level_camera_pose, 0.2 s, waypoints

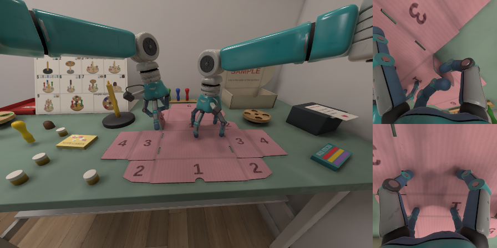R 74 239 389, 0 100 0, -75 0 66, 106, tips 0 -60 123, 60 0 123, 0 59 123, -59 0 123. L -87 201 404, 16 99 1, -99 16 -4, 0, tips 0 20 111, 98 0 106, 0 17 79, -99 0 106. Base. Head -3 30. Camera 1103, 0 50 87, 100 0 0
R519560347500600500425500566106t500500500i500500500m500500500r500500500 L478550351516599501401516496000t500500500i500500500m500500500r500500500 B500500500 E500500

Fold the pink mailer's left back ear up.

R519565347499600500425499566106i499500502m500500501r505500501 L481552351515599501401515496000
